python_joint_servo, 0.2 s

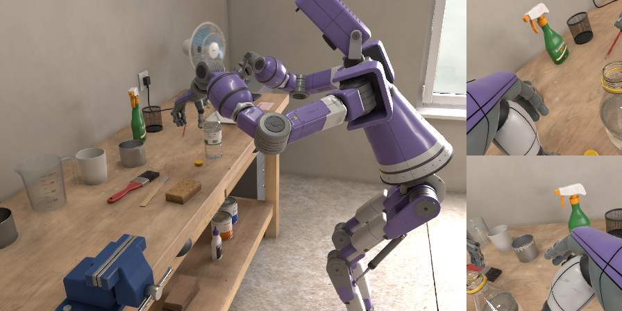R joints 93 27 -47 102 -122 64 -106, 585 49 1069, -3 76 -64, 100 5 0, 96, tips 15 -10 124, 21 105 125, 4 105 125, -12 105 122. L joints 100 51 -44 94 67 -83 20, 606 250 1047, 1 -7 -100, -97 23 -3, 54, tips 15 -12 124, 21 -81 125, 4 -81 125, -12 -82 122. Torso joints 387. Camera 6 1526 1529, 31 -86 -40, -95 -32 -4
right.servo_j([1.624, 0.474, -0.822, 1.784, -2.125, 1.119, -1.846])
right.gripper.move(0.096)
right.move_thumb(0.015, -0.010, 0.124)
right.move_index(0.021, 0.105, 0.125)
right.move_middle(0.004, 0.105, 0.125)
right.move_ring(-0.012, 0.105, 0.122)
left.servo_j([1.747, 0.885, -0.774, 1.634, 1.177, -1.449, 0.353])
left.gripper.move(0.054)
left.move_thumb(0.015, -0.012, 0.124)
left.move_index(0.021, -0.081, 0.125)
left.move_middle(0.004, -0.081, 0.125)
left.move_ring(-0.012, -0.082, 0.122)
torso.move(0.387)

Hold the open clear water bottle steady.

right.move_middle(0.004, 0.104, 0.125)
right.move_ring(-0.013, 0.105, 0.122)
left.servo_j([1.761, 0.855, -0.812, 1.621, 1.124, -1.470, 0.347])
left.move_middle(0.004, -0.082, 0.125)
